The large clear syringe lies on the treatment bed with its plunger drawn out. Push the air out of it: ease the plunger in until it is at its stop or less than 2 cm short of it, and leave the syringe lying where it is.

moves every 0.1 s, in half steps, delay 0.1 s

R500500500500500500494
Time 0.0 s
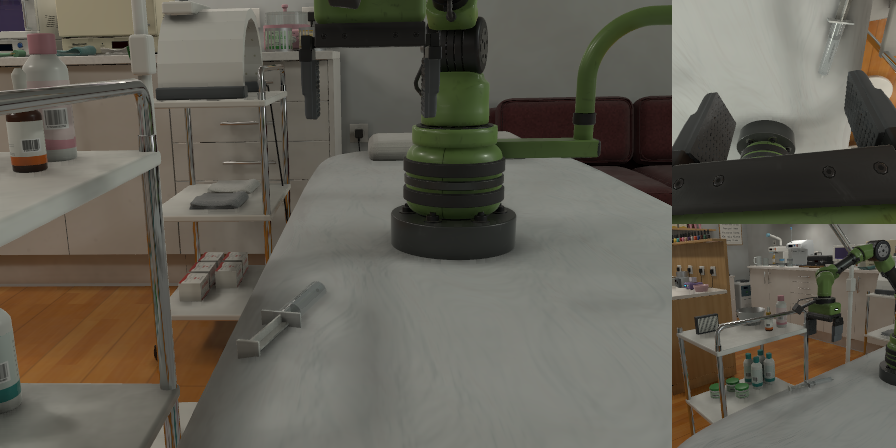C514 R506515407500600500400500505094

R491514508498504501500
R476538518497508499492
R461566532496516500500
R451586538494520502492
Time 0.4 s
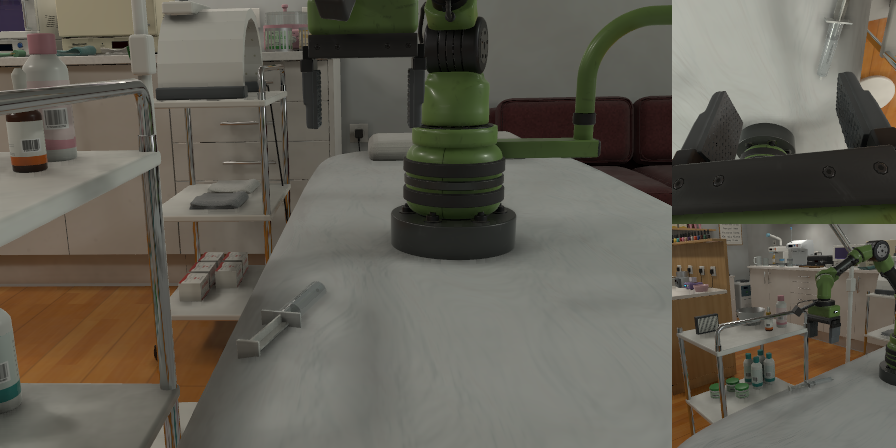C514 R504519409500600499400500508081

R445600544492522503500
R445606544492524503492
R447610543492524503500
R451612538492524503495
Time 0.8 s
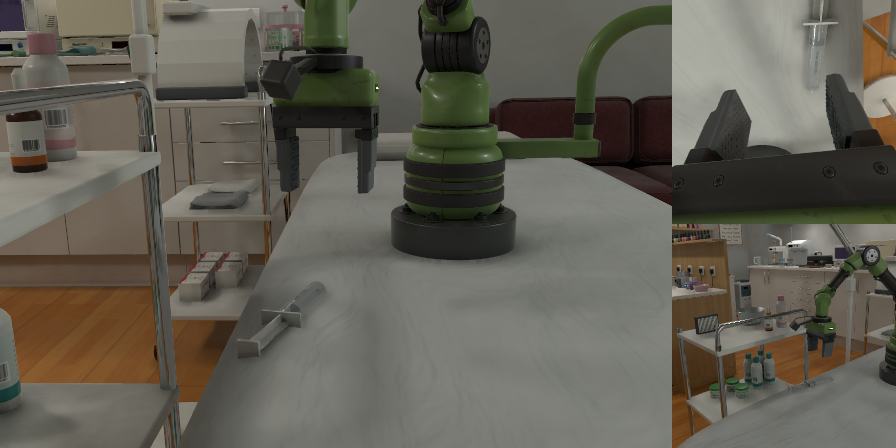C514 R496534415499600495402500519065

R458604534494522502500
R467590526494520502500
R478564518
R489536509
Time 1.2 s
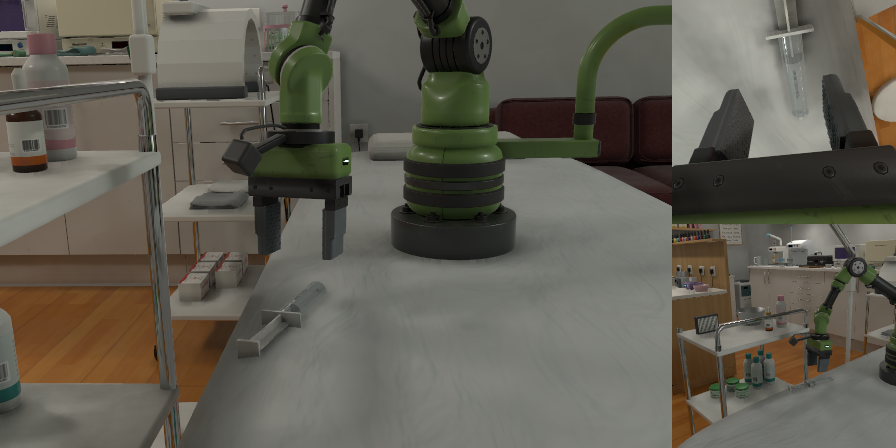C514 R488553421497600491406500533060

R495514503498502501500
hold
hold
hold
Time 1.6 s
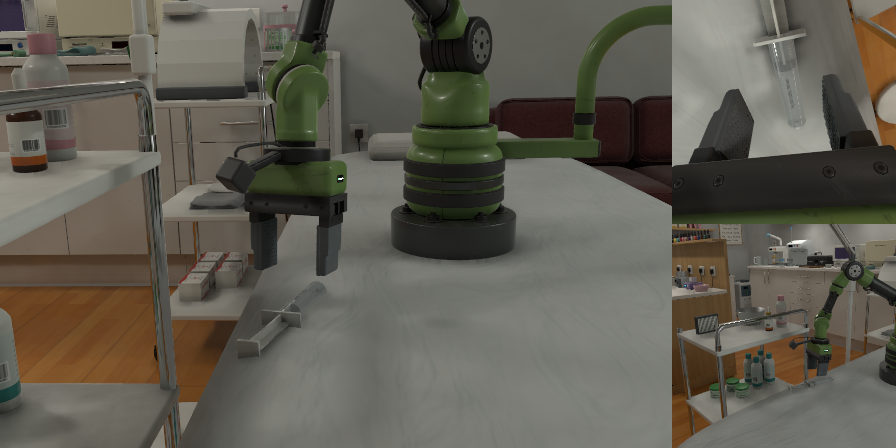C514 R487556422496599490406500535060

R497518499502498499500
R494536499502498496490
R494550499
R497552499501498497490
R498544501
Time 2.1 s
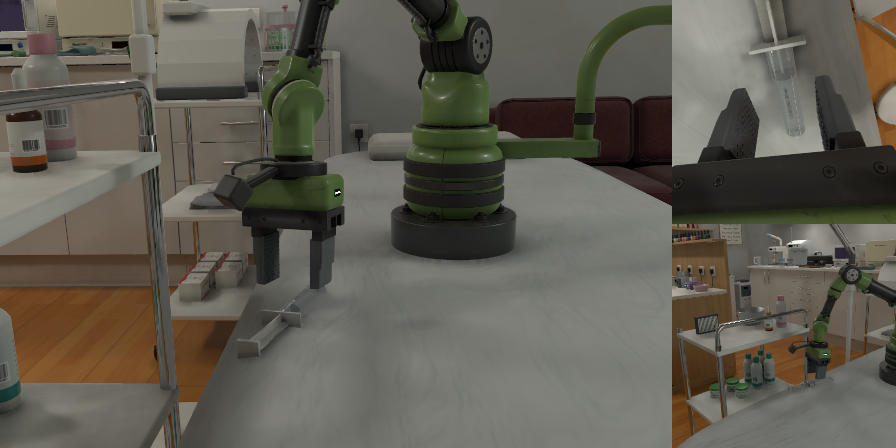C514 R486560422498600491406501534050

R500530500
R500516500
R500506500
hold
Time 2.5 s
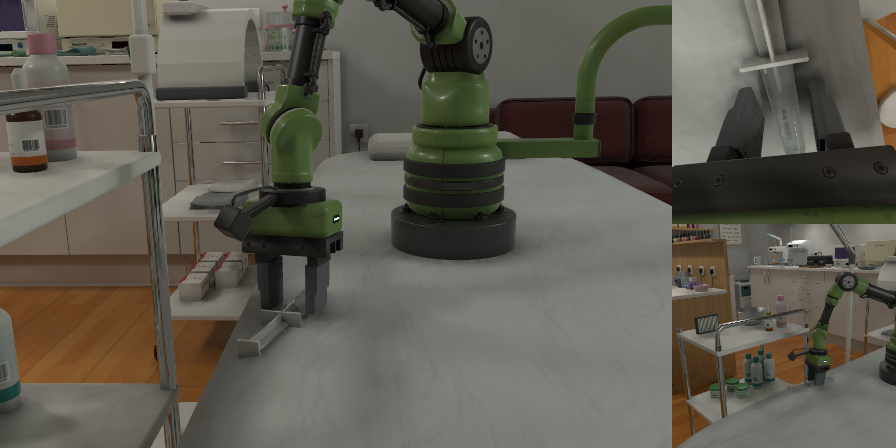C514 R486567422498600491406502533040

R500500500500502500460
hold
R500500500
hold
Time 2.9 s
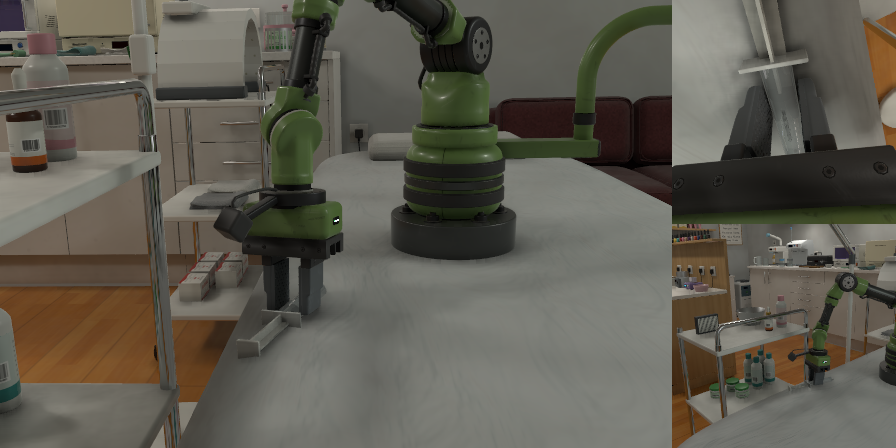C514 R486567422498600491406502534021

hold
hold
R503498508504498500500
R506494517506498498500
R510490531510500496500
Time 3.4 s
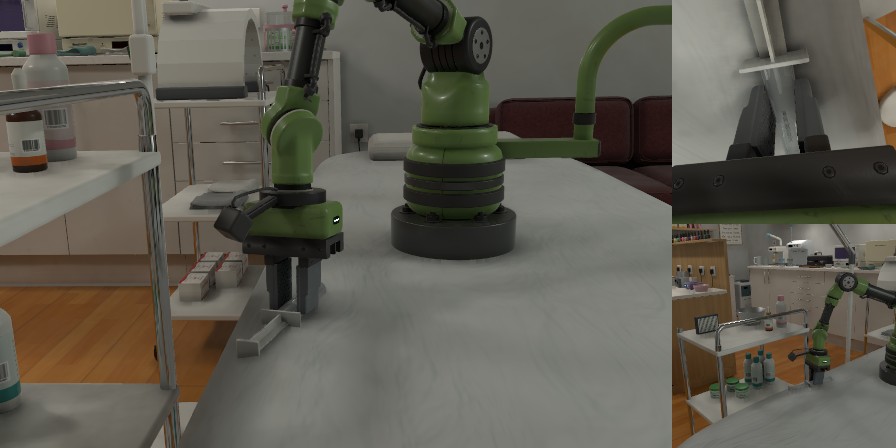C514 R486567422499600492406501534020

R513490539511500495500
R514492536510500496500
R511496529
R506500517504500500500
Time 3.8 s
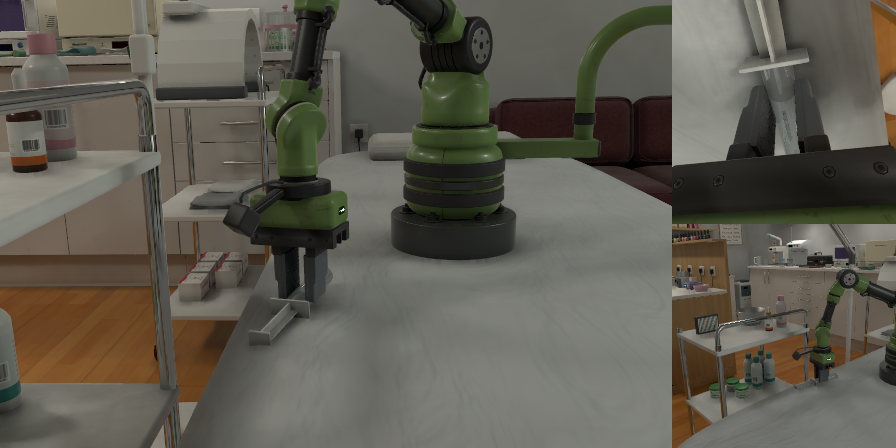C514 R488566428501600497406502533020

R502504506
R499504498
R497502492503500498500
R495502484506500498500
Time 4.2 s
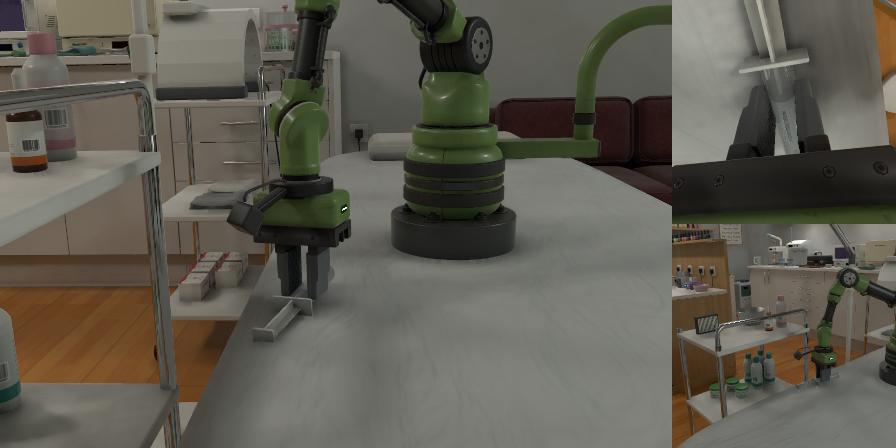C514 R489566429501600498406501533020

R492502477506500498500
R490502473508500497500
R490502473
R490504473508500497500
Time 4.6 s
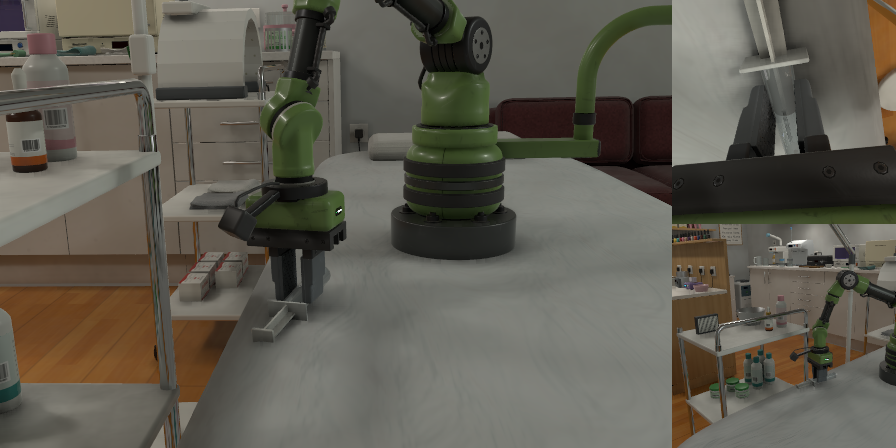C514 R487565426501600500406501533020

R492504472
R492504472508502497500
R492506472
R489506471508500497500
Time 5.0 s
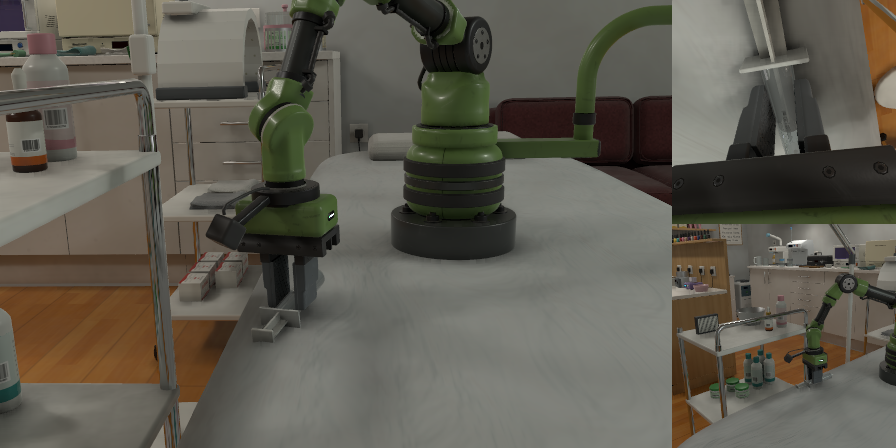C514 R486565421503600503406501534020

R489508471
R489508471508500497500
R490508473
R493508478506500498500
